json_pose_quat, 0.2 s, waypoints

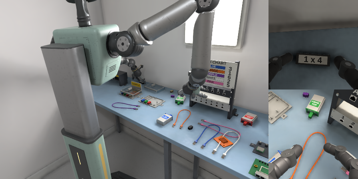R 343 -437 170, 62 35 -70, 50 -87 0, 34, tips 0 -27 145, 23 103 129, 0 25 147, -23 102 130. L 777 118 27, 44 -14 -89, -38 -92 -4, 68, tips 0 44 145, 23 -102 129, 0 -42 147, -23 -102 129. Base. Camera -632 -690 660, 77 49 -40, 50 -86 -9
{"right": {"position": [0.343, -0.437, 0.170], "rotation": [0.099, -0.892, -0.238, -0.372], "gripper": 0.034, "thumb": [0.000, -0.027, 0.145], "index": [0.023, 0.103, 0.129], "middle": [0.000, 0.025, 0.147], "ring": [-0.023, 0.102, 0.130]}, "left": {"position": [0.777, 0.118, 0.027], "rotation": [0.026, 0.952, -0.194, 0.237], "gripper": 0.068, "thumb": [0.000, 0.044, 0.145], "index": [0.023, -0.102, 0.129], "middle": [0.000, -0.042, 0.147], "ring": [-0.023, -0.102, 0.129]}, "base": [0.000, 0.000, 0.000]}

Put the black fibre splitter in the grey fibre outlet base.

{"right": {"thumb": [0.000, -0.028, 0.145], "index": [0.023, 0.102, 0.130]}, "left": {"position": [0.777, 0.118, 0.018], "rotation": [0.025, 0.952, -0.194, 0.237], "gripper": 0.069, "index": [0.023, -0.103, 0.129], "ring": [-0.023, -0.103, 0.129]}}
